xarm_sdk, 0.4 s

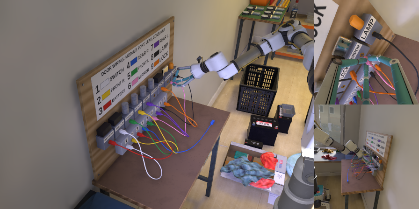R 668 -448 209, 77 -10 -63, -63 8 -78, 6, tips 0 -5 197, 10 4 200, -11 5 199. Base. Camera 268 869 1025, 29 -76 -58, -93 -36 0
arm.set_servo_cartesian([667.6, -448.1, 208.8, -129.1, -0.1, -97.0])
arm.set_gripper_position(27)
arm.move_thumb(0.0, -4.9, 197.1)
arm.move_index(9.8, 4.0, 199.6)
arm.move_middle(-11.2, 4.6, 199.2)
base.move(0.0, 0.0, 0.0)

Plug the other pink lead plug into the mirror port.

arm.set_servo_cartesian([679.7, -449.7, 209.1, -129.1, -0.1, -97.0])
arm.set_gripper_position(86)
arm.move_thumb(0.0, 9.5, 191.4)
arm.move_index(-17.0, -9.7, 187.4)
arm.move_middle(14.2, -8.3, 187.8)
